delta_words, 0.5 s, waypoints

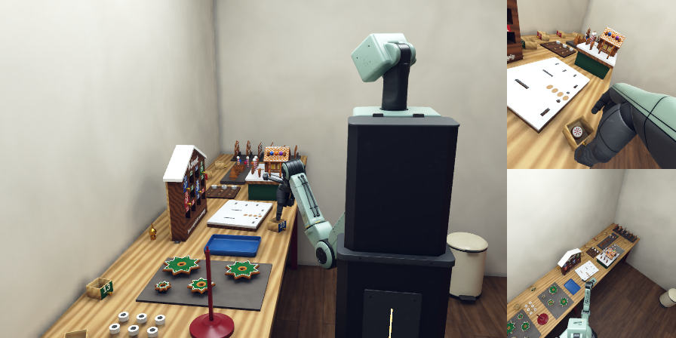R 94 679 1712, -19 98 3, 16 0 99, 53, tips 20 7 149, 20 104 150, 8 52 89, -13 48 80. Base. Camera 1611, -1 28 96, 100 2 0

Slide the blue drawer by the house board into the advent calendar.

R right 14 up 6 near 12 tipaway 4 cw 16 tipleft 12 close 6t500505500i500494500m500500498r500500498 B500500500
